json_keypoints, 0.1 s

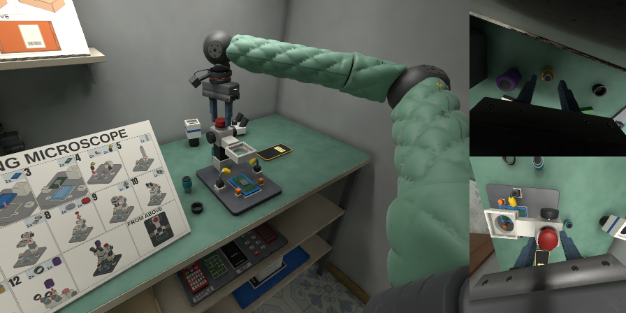R 721 -404 1019, 0 0 -100, 95 30 0, 47. L 980 182 891, 0 0 -100, 9 -100 0, 43. Base. Camera 138 -54 1295, 70 -49 -52, -57 -82 0
{"right": {"points": [720.8, -403.9, 1138.7, 689.1, -414.1, 1018.6, 752.9, -393.9, 1018.7]}, "left": {"points": [979.5, 182.2, 1010.9, 982.9, 150.7, 890.9, 977.0, 213.5, 890.8]}, "base": [0.0, 0.0, 0.000]}

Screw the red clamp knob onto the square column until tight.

{"right": {"points": [721.7, -403.6, 1138.8, 696.9, -425.9, 1018.8, 746.6, -381.0, 1018.9]}, "left": {"points": [979.8, 182.2, 1010.5, 983.1, 150.6, 890.6, 977.3, 213.4, 890.5]}}
